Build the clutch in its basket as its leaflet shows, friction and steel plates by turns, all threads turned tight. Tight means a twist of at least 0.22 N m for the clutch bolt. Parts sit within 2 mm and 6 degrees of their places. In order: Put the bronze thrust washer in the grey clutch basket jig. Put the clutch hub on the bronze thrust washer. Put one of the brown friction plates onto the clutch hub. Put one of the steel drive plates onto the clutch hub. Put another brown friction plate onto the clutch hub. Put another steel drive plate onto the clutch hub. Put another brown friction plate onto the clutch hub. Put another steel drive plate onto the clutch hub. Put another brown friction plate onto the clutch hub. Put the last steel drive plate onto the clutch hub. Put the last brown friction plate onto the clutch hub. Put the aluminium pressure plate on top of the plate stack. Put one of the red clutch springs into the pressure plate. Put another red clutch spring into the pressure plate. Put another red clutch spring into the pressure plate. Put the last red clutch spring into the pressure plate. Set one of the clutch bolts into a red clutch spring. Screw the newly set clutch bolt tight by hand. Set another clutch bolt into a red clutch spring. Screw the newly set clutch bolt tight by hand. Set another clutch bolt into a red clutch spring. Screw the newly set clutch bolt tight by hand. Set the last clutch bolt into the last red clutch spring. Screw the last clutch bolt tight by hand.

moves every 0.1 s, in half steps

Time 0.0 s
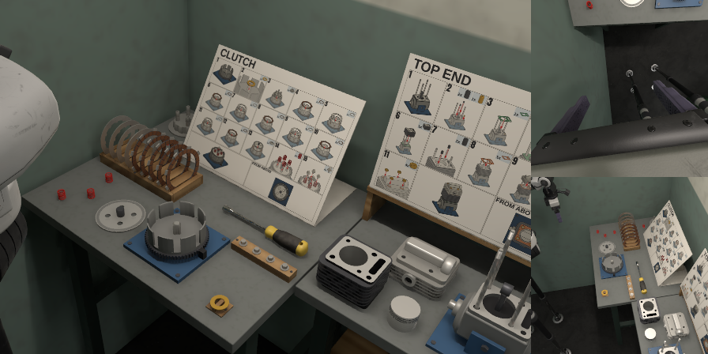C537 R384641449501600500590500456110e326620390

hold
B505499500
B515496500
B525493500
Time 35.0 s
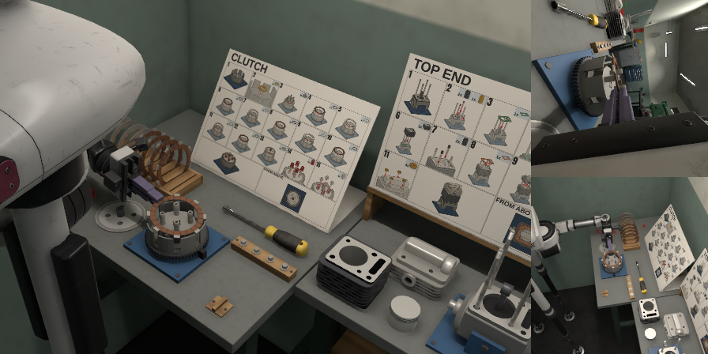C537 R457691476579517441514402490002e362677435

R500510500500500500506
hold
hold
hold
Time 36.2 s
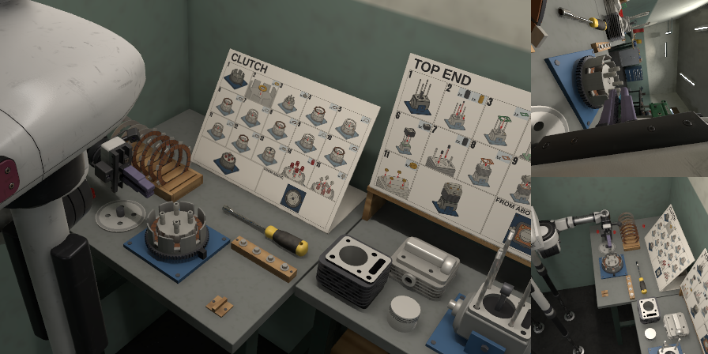C537 R452688480579518441514402490007e361674437

hold
hold
R499498509504500505512
R495496521509500511500
R490490542518500523500
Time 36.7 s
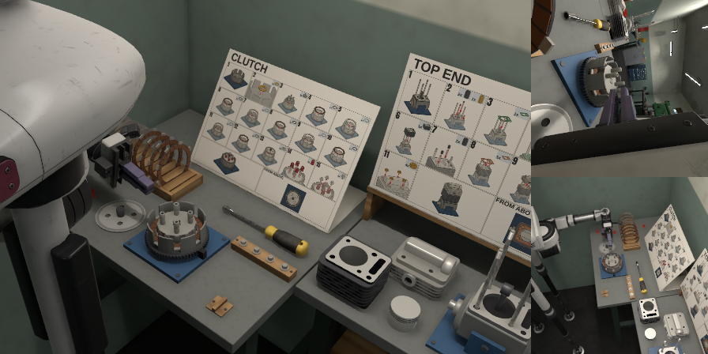C537 R451687482578522441518402487007e360672439

R484486560526500533500
R480482576533500543500e493402561
R478480585537500548500e499388566
R476478589540500551500e507386562
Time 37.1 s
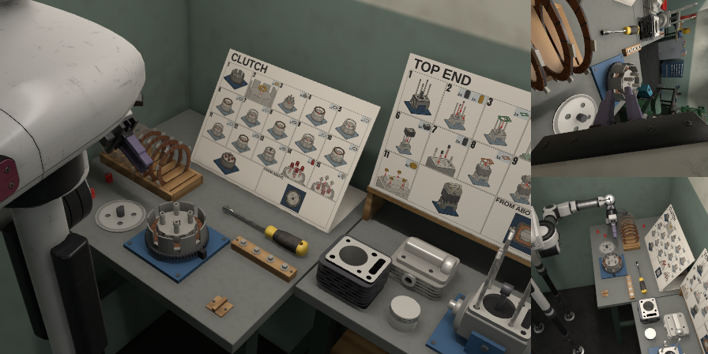C537 R446683499565559451547419465019e359654450

R476480589540500551500e516394556
R476480589540500551500e523394551
R478480590540500551500
R476480589540500551500
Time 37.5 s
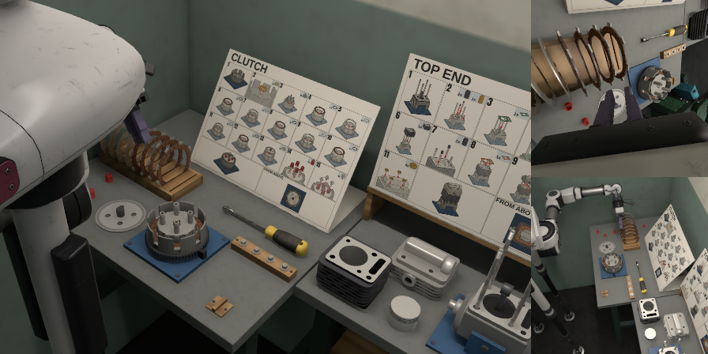C537 R442680515541585468568448448019e364633461

R476480589540500551500
R477488584537500548500e543422533
R479498574533498543500
R483516554524498532500
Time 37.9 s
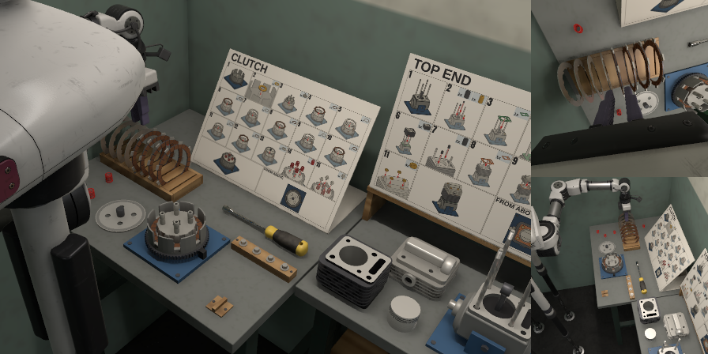C537 R437677532510599492579487440019e372617468

R489528536516500522500
R493530520509500511500
R497524508
hold
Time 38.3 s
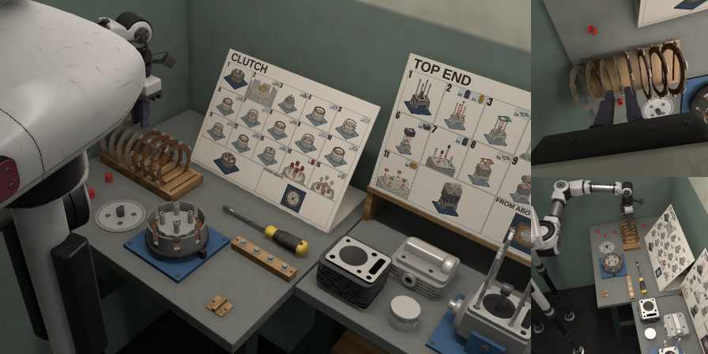C537 R436682537500600500580500440019e375617471

hold
hold
R500506500
R498512499
R498522499
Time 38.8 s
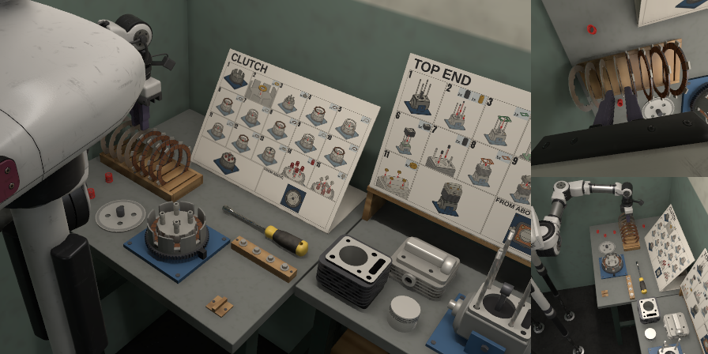C537 R436683537500600500580500440019e375618471

R497528498
R498526499e497504498
R498518499e498502499
hold
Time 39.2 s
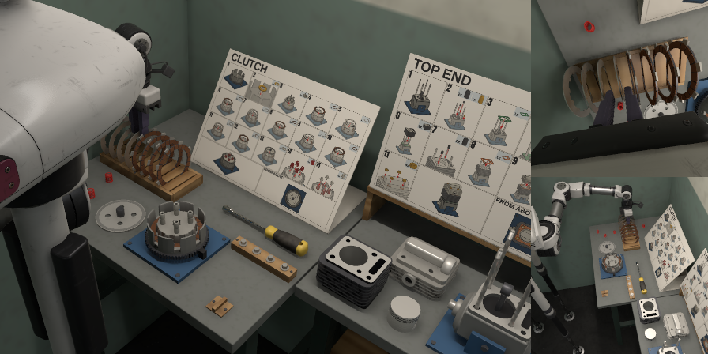C537 R435688537500600500580500440019e375619470

hold
hold
R500500500500500500481
hold
hold
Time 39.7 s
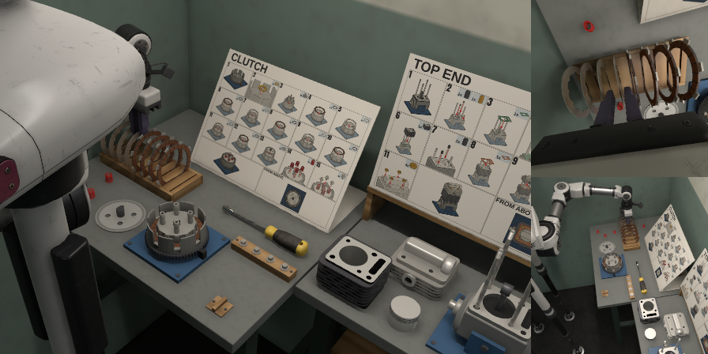C537 R435688536500600500580500440010e374620470

hold
hold
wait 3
R500496500
R500490500
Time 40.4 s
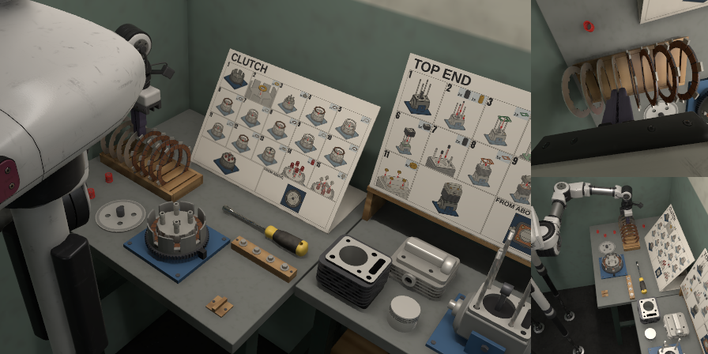C537 R435688536500600500580500440001e375620470

R500478500
R500464500
R500444500
R500426500e502462494
